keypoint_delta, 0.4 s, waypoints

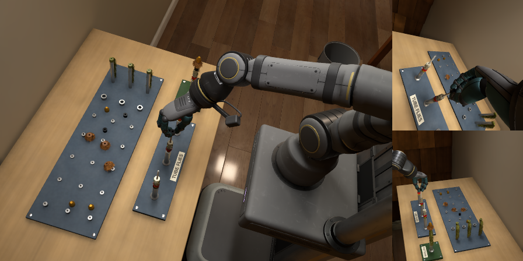R 50 637 398, 0 100 0, -98 0 -18, 4, tips 11 30 104, 20 48 105, 5 45 106. Base. Camera 802, 14 84 53, 99 -16 0

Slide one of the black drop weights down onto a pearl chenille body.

R499491499496501500505501502t501506498i499496499m500497499 B500500500
